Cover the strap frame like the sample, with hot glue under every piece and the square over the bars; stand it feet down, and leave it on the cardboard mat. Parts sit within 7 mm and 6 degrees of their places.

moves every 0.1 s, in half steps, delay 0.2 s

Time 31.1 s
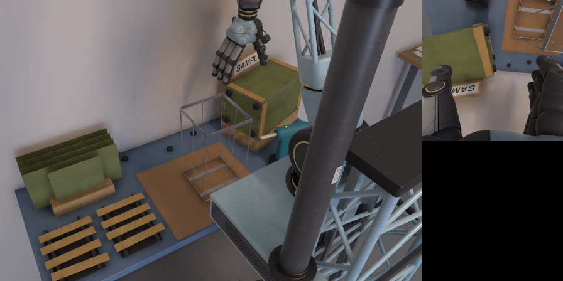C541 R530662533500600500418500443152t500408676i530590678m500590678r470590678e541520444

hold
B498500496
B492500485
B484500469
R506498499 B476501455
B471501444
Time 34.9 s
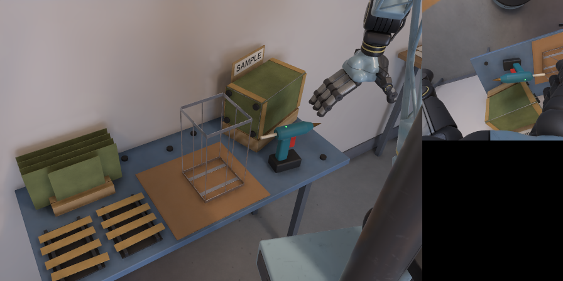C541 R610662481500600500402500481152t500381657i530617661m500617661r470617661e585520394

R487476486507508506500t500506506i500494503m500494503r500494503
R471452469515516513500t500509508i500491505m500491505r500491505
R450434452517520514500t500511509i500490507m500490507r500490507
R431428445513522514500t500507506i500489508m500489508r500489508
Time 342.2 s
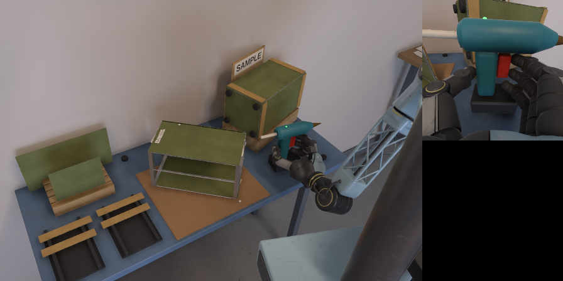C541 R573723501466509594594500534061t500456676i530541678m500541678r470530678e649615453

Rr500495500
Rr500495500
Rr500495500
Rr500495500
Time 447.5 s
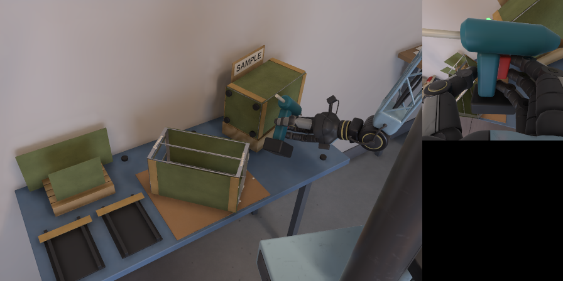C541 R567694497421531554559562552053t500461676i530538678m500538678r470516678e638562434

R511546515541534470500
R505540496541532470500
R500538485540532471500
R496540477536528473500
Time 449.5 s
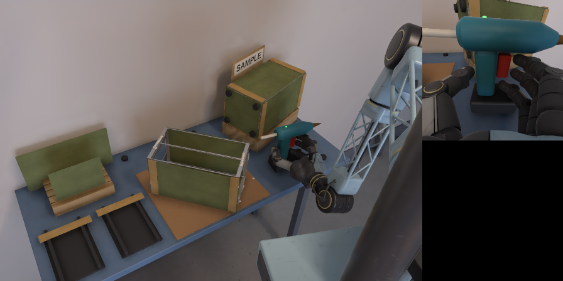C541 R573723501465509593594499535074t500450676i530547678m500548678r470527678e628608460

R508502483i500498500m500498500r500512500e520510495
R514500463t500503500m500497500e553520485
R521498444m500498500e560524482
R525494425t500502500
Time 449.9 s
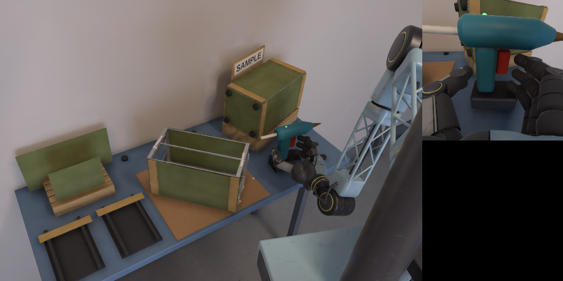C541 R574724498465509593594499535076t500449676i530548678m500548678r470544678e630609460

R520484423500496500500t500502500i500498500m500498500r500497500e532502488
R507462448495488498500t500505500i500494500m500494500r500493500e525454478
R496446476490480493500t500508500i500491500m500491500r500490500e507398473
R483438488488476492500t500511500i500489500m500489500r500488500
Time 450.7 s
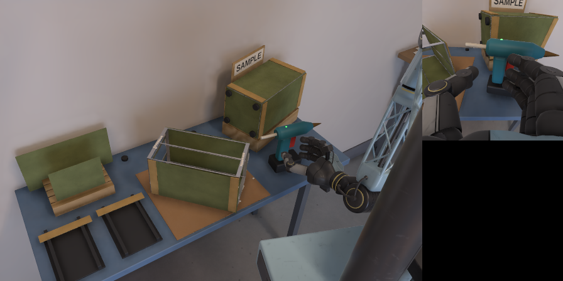C541 R573707480447521582584500554046t500464676i530532679m500532678r470530679e636582448

R452436495484474498500t500512500i500488500m500488500r500494500
R448436497484472498500t500511500i500494500m500494500r500494500
R446436498484472498500t500505500i500495500m500495500
R436436498482470499500t500501499i500498499m500499499r500498499
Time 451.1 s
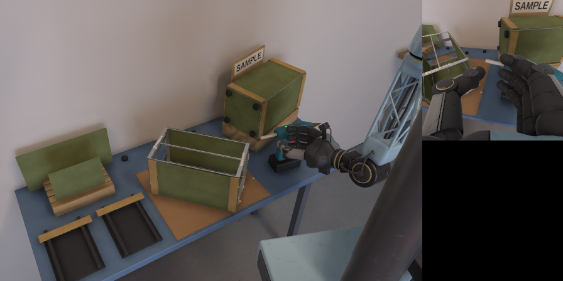C541 R563693479433530568573507568019t500477676i530519679m500519678r470520679e626558437

R420434499479466498500t500503499i500496499m500496499r500497499
R411432498478464495500t500501500i500499500m500499500r500499500
R403436500479462492500t500501500i500499500r500499500
R393440502480460489500t500504498i500498499m500498499r500498499
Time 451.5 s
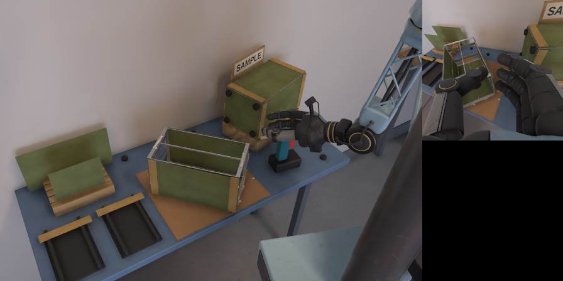C541 R546679478420540545555517582013t500480675i530516678m500516678r470516678e614539422

R383448504481460487500t500501500i500501500m500501500r500501500
R376454503482460484500i500501500m500500501r500501500
R372462503485460481500m500501500
R379472504488462479500t500500501
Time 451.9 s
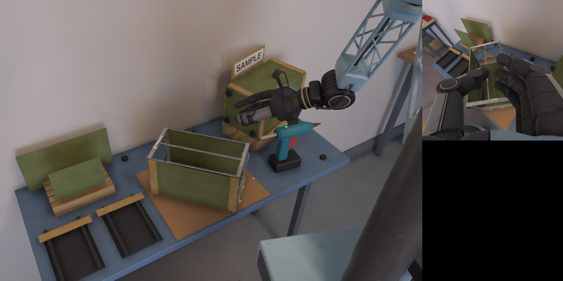C541 R525669477416551518534525591011t500482675i530516678m500516678r470516678e604532415

R386482501493466479500
R391488501496470477500
R388492500500472476500e430518516
R382498501504472474500e442526526
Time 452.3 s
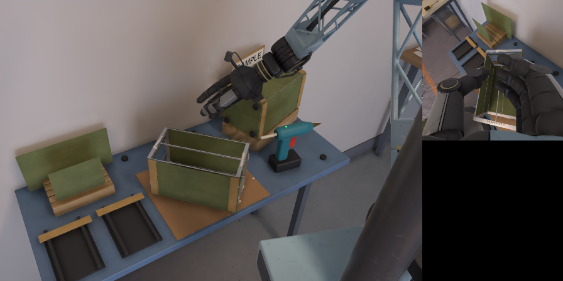C541 R496664477425566489511528595012t500481676i530517678m500517678r470517678e584532416

R380504502507472473500e443534534
R377508501511474471500e435538536
R374512498515474471500e424544532
R374516498518476472500e414548528
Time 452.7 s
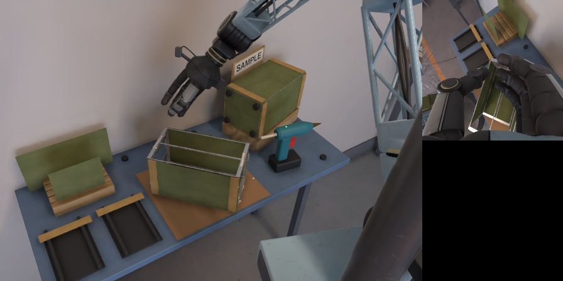C541 R470665477444580478495523597012t500481676i530517678m500517678r470517678e571539423

R377522499523478472500e408550520
R378526496527480472500e403554513
R379530493530482473500e399558509
R376534492533482476500e395562501
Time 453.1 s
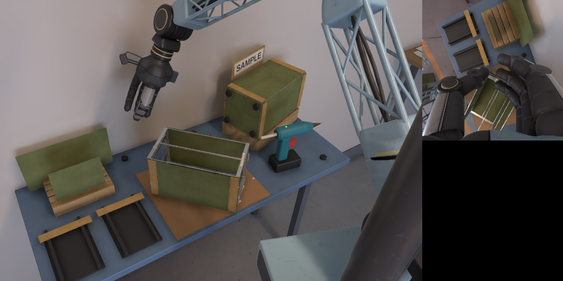C541 R447669477463591482483513598012t500481676i530517678m500517678r470517678e556548427

R377536494537484479500e392566494
R385538493538486483500e392558474
R396536492538486487500e394546454
R404536491537486490500
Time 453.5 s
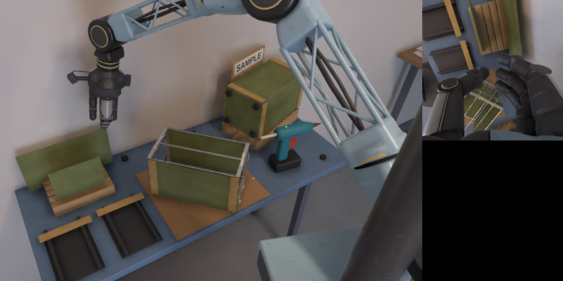C541 R421676476480598501472493596012t500481676i530517678m500517678r470517678e534562429

R403540493539484493500
R399544495540482497500
R412542496532480503500
R434538499522478510500
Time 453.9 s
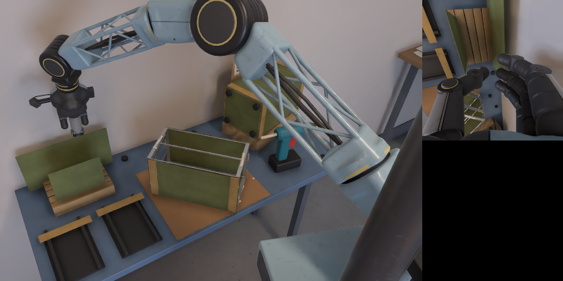C541 R396685475485595528459468585012t500481676i530517678m500517678r470517678e506576415

R467524504512484508500
R492510501504494505500
hold
hold
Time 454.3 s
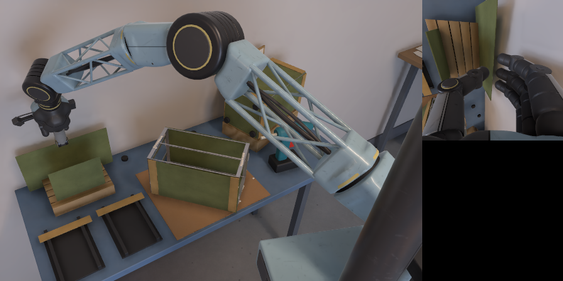C541 R386690475478591536452458577012t500481676i530517678m500517678r470517678e500581412

hold
R501500502
R500514511
R501548530
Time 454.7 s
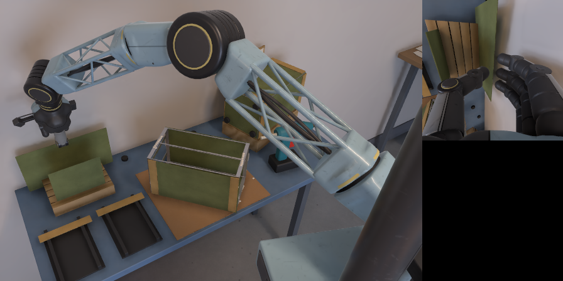C541 R386691474477591536452458577012t500481676i530517678m500517678r470517678e501581412

R501574541499502498500
R497568532
R495542513t500503500i500498500m500498500r500498500e492538512
R499520503t500505500i500495500m500496500r500496500
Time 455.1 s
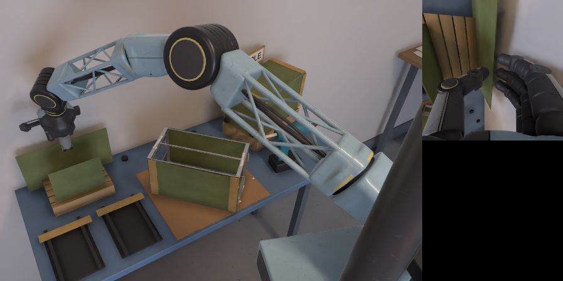C541 R386703481479591535452459578012t500481676i530517678m500517678r470517678e497592415

R503512501t500505500r500495500
Rt500505500i500495500m500496500r500495500
Rt500505500i500495500m500496500r500495500
R500498500t500505500i500495500m500496501r500495500
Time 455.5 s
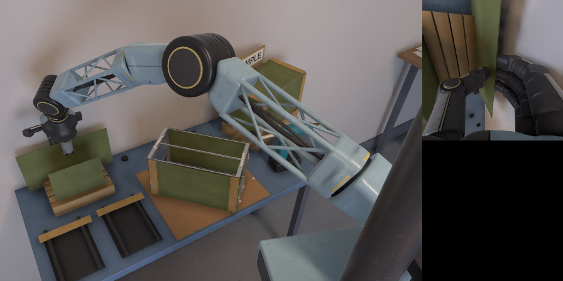C541 R385707482478591536452458577005t500485676i530513678m500513678r470513678e497594416

Rt500500499i500499500m500496501r500500499
Rt500504498i500498499m500500499r500498499
Rt500511495i500495498m500496498r500495498
R502494499497500497500t500518492i500491496m500494496r500491497
R503480497487500491500t500520491i500490496m500491496r500490496
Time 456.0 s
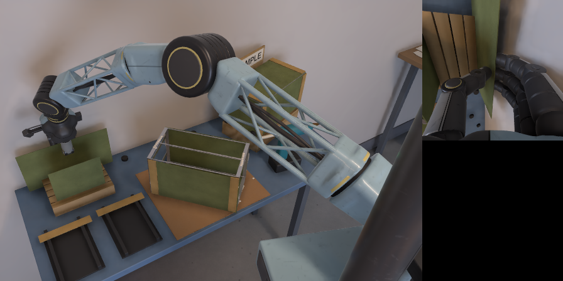C541 R385707482478591536452458577000t500487676i530510678m500511678r470511678e497594416

R505464496478500486500r500490496
R505446491476500487500i500490496r500490496
R509424485480500489500
R515394476482500490500
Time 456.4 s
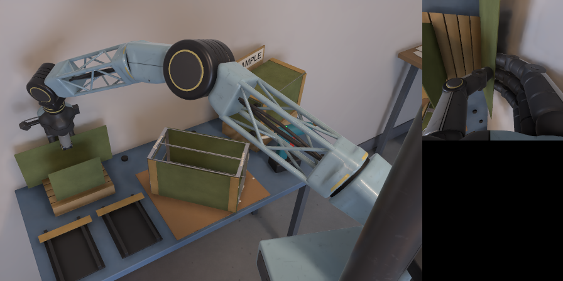C541 R386700480486596524450473582000t500490676i530509678m500510677r470510678e497599419

R521372469484500490500
R524354465484500490500
R521366464484488483500
R514410472494460472500
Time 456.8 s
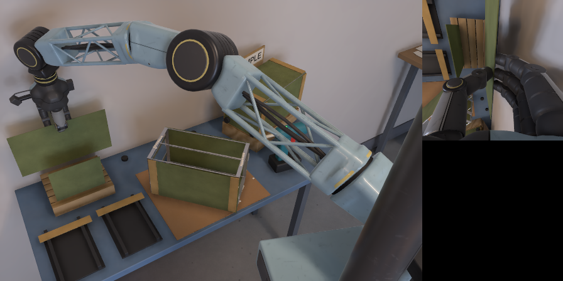C541 R390678475492599514448484584000t500489676i530509678m500510677r470509678e499593418

R506454475504436465500e437570458
R503470472509428461500e433580445
R512466473512428457500e440564435
R517466470515428456500
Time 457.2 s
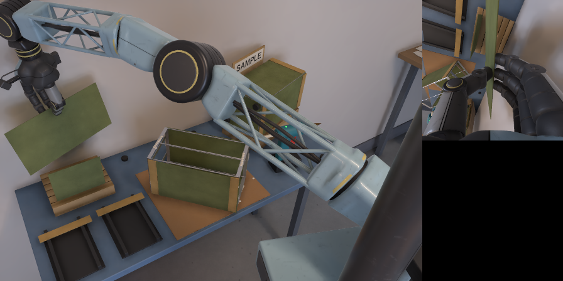C541 R392660469510599513418500557000t500489676i530509678m500510677r470509678e490600409

R523470472518430452500
R532478479521434453500
R535488484520440456500
R541498488519446459500
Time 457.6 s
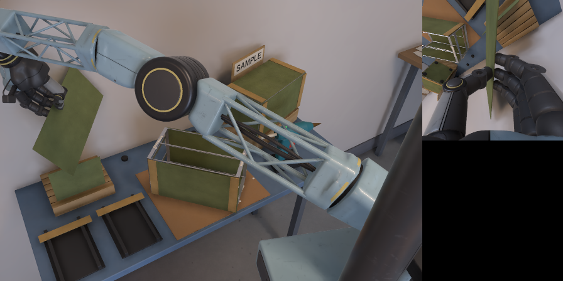C541 R397654464529589536404526511000t500489676i530509678m500509677r470509678e487593400

R546508495519450459500
R553516500520452458500
R562530505520454456500
R569542506520456456500
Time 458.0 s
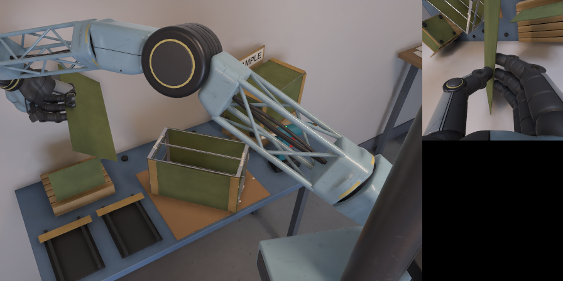C541 R406654463535574557416551485000t500490676i530509677m500510677r470510678e491581396

R574554508519456454500e518462487
R585568508518458452500e514474492
R591582507515460451500
R590584499513464455500
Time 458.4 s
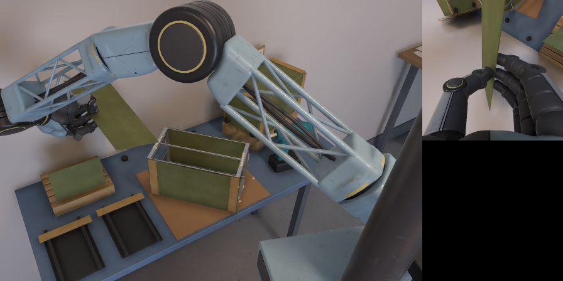C541 R424666464534550580450582470000t500490675i530510678m500510677r470510678e496569392

R583582489506468460500
R568568480499474468500
R552552479495482478500
R528528485495490489500
